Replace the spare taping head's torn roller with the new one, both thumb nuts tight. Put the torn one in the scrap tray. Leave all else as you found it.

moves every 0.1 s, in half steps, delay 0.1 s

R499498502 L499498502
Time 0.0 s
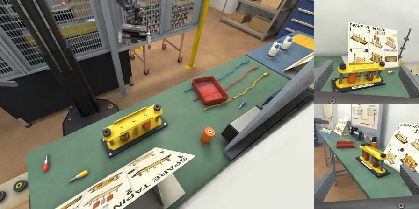C551 R375593329600508503504487401110e258530356 L478581390511507401402486488110e411543496

B502503501
B509510504
B517520509
B525530513
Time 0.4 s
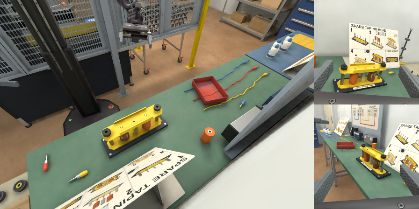C551 R378593329600508504505487401110e261530355 L480580390512507401402487488110e413543496

B532538515
B537544517
B539547519
B539548520
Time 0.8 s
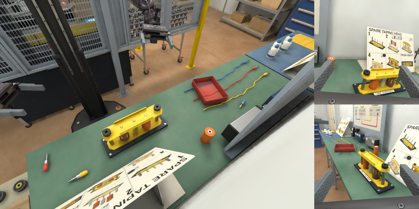C551 R411593323599508510511487401110e292530343 L510581391517507402403486482110e436543492

B537546519
B534541517
B530535515
B523528512
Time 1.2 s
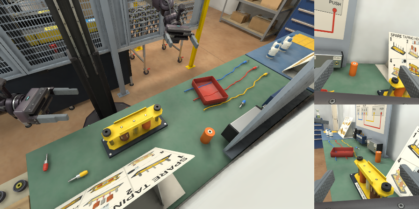C551 R441593321598508515516487402110e320529334 L535581394522507403404486477110e455543491

B515519508
L492496502 B507508504
hold
hold
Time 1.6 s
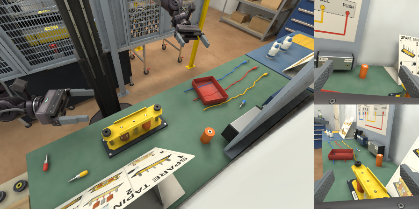C551 R448593321598508517518487402110e328529332 L542581395524507403404486475110e460543491

R496500500
hold
hold
hold
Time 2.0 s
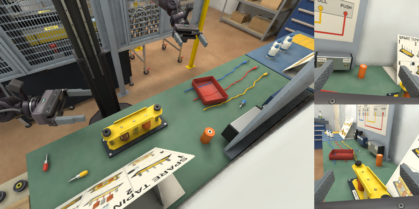C551 R447593321598508517518487402110e328530332 L541581395524507403404486475110e460543491

hold
hold
hold
R504498498511502516460 L489500484512500500460
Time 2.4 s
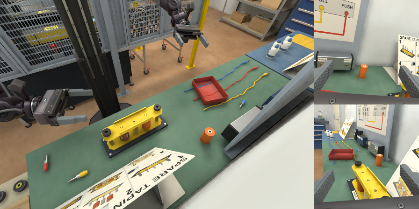C551 R448593321598508517518487402110e328530332 L541581395524507403404486475110e460543491

R511496493526504531460 L480504463526500504460
R513494489534508541460 L469508442539502505460
R512494488537512547500 L458508429550502506500
R512494488536516549460 L454506421557502506460
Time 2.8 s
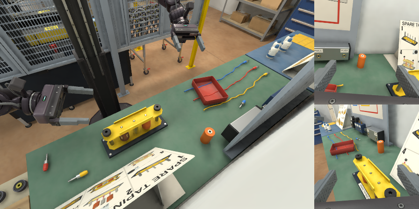C551 R450592318593532516511516402087e327524328 L535583383522534409404491473086e462543492

R512494488534520548460 L451506422559504507460e574530481
R511494490532522547473 L452506425558506509500e611544461
R511492490529524545500 L453506430553506508500e656538441
R510492492522520537500 L464504446545504506500e668518432
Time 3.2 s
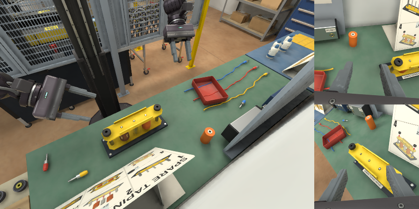C551 R453591315579559513485540409050e330522324 L523584365516570430403497475046e485551484

R507494492516516528500 L476504465535504504500e639508419
R504496498512516523500 L478502471530504504500e607514398
R503494499511516521500 L474500469527504505500e597510379
R500494496510514518500 L474496466523504504500e607478389
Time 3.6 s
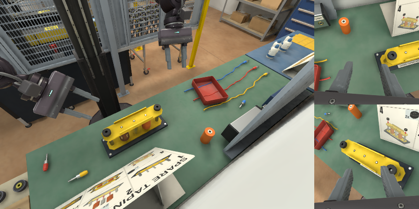C551 R454590314570571511468544416046e333523322 L519585358513583446403500477046e505552469

R500496496509512517500 L479498473520504505500e614442414
R502496497507510516500 L484500479519502504500e608420427
R503496499506510513500 L484500484516502505500e589414428
R503496499506510513500 L486498485518502506500e573416425
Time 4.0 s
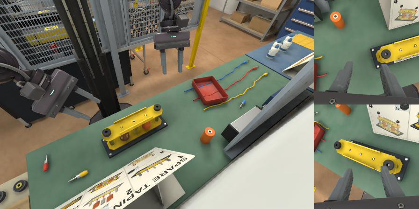C551 R455590312561579510454545424046e339525319 L515585351510591461402502479046e533537446

R502496501506510513500 L484498484518502506500e555422423
R501496498505512515500 L483498481517502503500e540426421
R500496496506516517500 L480498474520504505500e528424410
R501496494507518520500 L476498470525506505500e517422396
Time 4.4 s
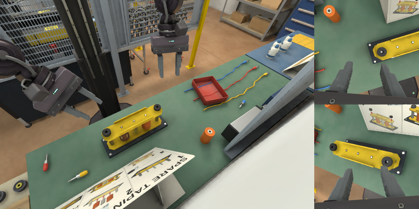C551 R455589312552585508441543431046e345527316 L511585347506596474402501481046e542520428

R503494495508520521500 L475498467526504506500e502428392
R503494495507522523500 L477496468526504506500e489436398
R504492493508530530500e576486466 L478494471525504505500e479442406
R507488492508538537500e598462453 L480496474523504504500e473452416
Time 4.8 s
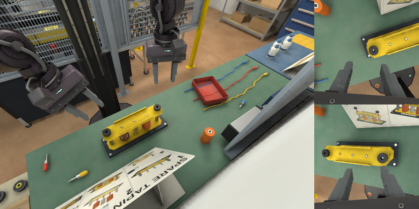C551 R456588310537593506423534446046e358527310 L506585339502600494401501484046e541506406

R508486491506542541500e607442452 L488496486514502504500e479472448
R507486492503542541500e607418457
R507486492499540537500e601402467 L500498504
R504486493497536533500e595404482
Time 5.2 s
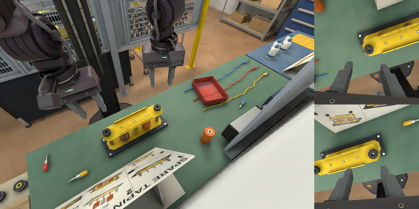C551 R458586307510600502404510474046e379510301 L505584337500600500401500485046e538502400

R500488496497524521500e564438494
R498494496498510508500e526474499
hold
hold
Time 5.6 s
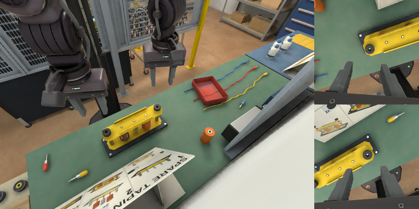C551 R458584306500600500401500485046e387502300 L505584337500600500401500485046e538502400

hold
hold
R501498505
L500498504
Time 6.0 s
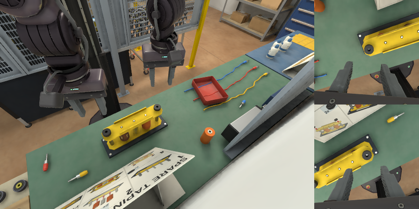C551 R458584306500600500401500485046e387502300 L505584337500600500401500485046e538502400

R500496504
L498498503
R498498503
hold
R499502502 L498500503
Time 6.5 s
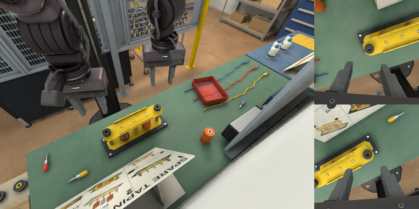C551 R458584306500600500401500485046e387502300 L505584337500600500401500485046e538502401

R499512502e504514500 L498510503e498512496
R498528503e504530500 L499528502e498530496
R496542502e504542500 L499542502e498542496
R497550501e504548500 L499550502e498546496
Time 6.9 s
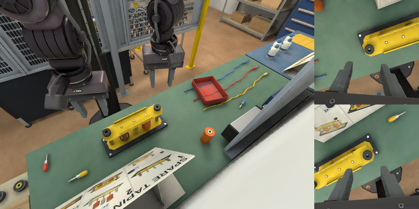C551 R458588307500600500401500485046e387505300 L505588337500600500401500485046e538505401

R500550500e504550500 L499550502e498548496
R499544502e504548500 L499546502e498548496
R498538503e504544500 L499538502e498544496
R498526503e503536499 L498526503e499536497
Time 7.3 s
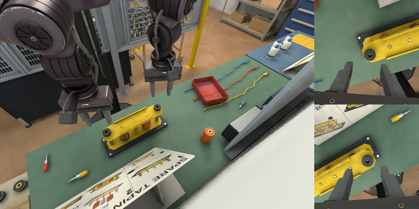C551 R458599306500600500401500485046e387516300 L505599337500600500401500485046e538516400

R499510502 L498510503
hold
hold
hold
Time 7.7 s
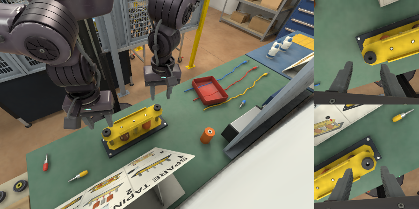C551 R459602306500600500401500485046e387520300 L505602337500600500401500485046e539520401

hold
R498504503500522500500e507490500 L497506501500520500500e496486491
R498508503500546500500e510476499 L496512502500540500500e495468485
R498512503500570500500e514462499 L495512504500552500500e495458485
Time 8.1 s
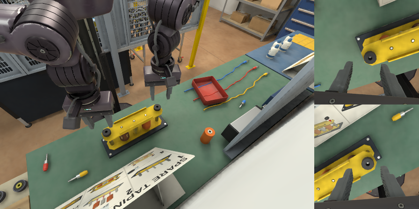C551 R458603307500600500400500497046e388517300 L505603337500600500400500495046e538516399

R497516505500588500500e519456500 L495514504500560500500e495472488
R496518507500598500500e518458501 L495516504498564499500e496488491
R499518506500602500500e513484501 L495518504500564500500
R499518506500602500500 L495518504500562500500
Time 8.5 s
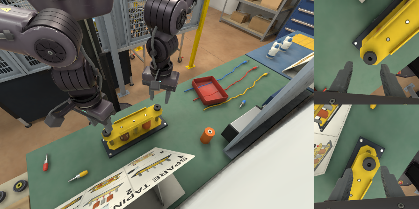C551 R458606307500600500414500552046e390510300 L504606338500600500406500534046e538512398

R495520504500602500500 L495518504500562500500
R495518504500604500500 L496516502500564500500
R496518507500604500500e499532502 L495516501500564500500
R498518508500602500500e508512502 L493516503500564500500
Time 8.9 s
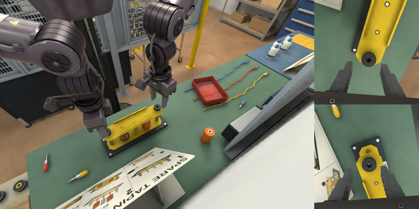C551 R458611308500600500486500599046e389517300 L503611338500600500438500578046e536512396

R499518506498598499500e506504501 L495516504500562500500
R498518503498580499500 L498520503499552502500
R498522503500556500500 L498526503500540500500
R498526503500530500500 L496528502500522500500
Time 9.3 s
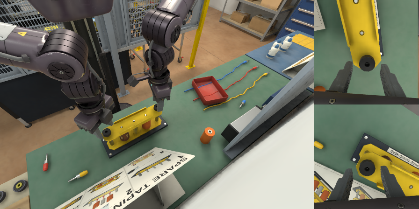C551 R458616309500600500549500587046e390520300 L503616338500600500476500597046e535512394

R498530503500510500469 L496530502500506500469
R499520502 L499518502
hold
hold
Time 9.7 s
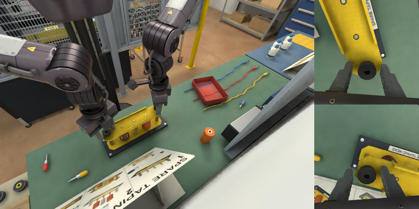C551 R458621309500600500557500582046e391523301 L503621338500600500482500598046e535514394

hold
hold
hold
hold
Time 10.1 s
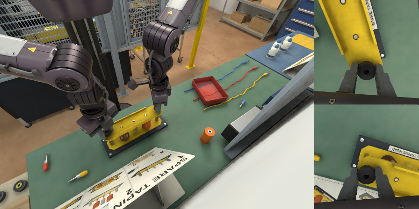C551 R458621309500600500557500582027e390523301 L502621339500600500482500598027e535514394

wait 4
R496498500
L498498499
hold
hold
R496496500500450500500 L498498499498452499500
R496496500500402500500e514474499 L498498499498402499500
R496496500500386500500 L498498499498384499500
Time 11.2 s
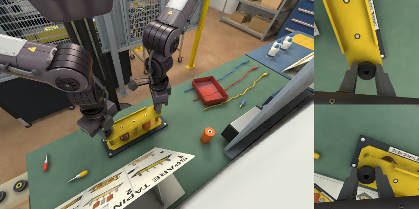C551 R458621309500600500544500590027e391522301 L502621338500600500468500595027e535515394

R496496500500384500500 L498498499498384499500
R496496500500382500500e518470501 L498498499498384499500
R496496500500382500500 L497498501498384499500
R496496500500384500500 L497498501498384499500e500520504
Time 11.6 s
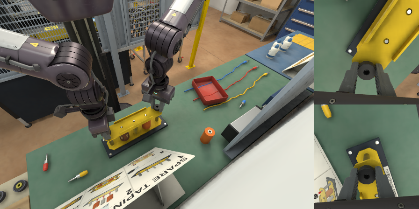C551 R458621309500600500450500586027e394514301 L503621338500600500403500525027e536523397

R496496500500384500500 L497498501498386499500
R496496500500382500500e524464507 L497498501500386500500
R496496500500384500500 L497498501500384500500e497508498
R496496500499384502500 L497498501500384500500
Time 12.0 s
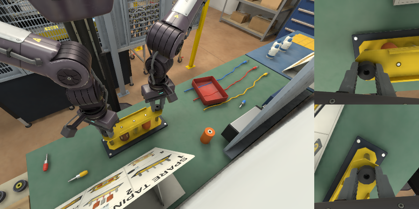C551 R458621309500600500401500516027e398507302 L503621338500600500419500442027e536526399

R496496500499382502500e511490504 L497498501500384500500e497496493
R496496500500384500500e500502500 L497498501500384500500
R496496500500386500500e508498502 L497498501500386500500e497500493
R496496500499384502500e506498501 L497498501500386500500e497498493
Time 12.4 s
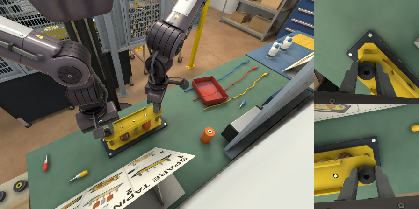C551 R458621309500600500424500434027e399505302 L503621339500600500493500400027e536526399

R496496500500384500500e504504500 L497498501500384500500e497498493
R496496500500386500500e504500500 L498498499500384500500e497502493
R496496500500384500500e504500500 L498498499500384500500e498504496
R496496500500384500500e504500500 L498498499500384500500e497500493
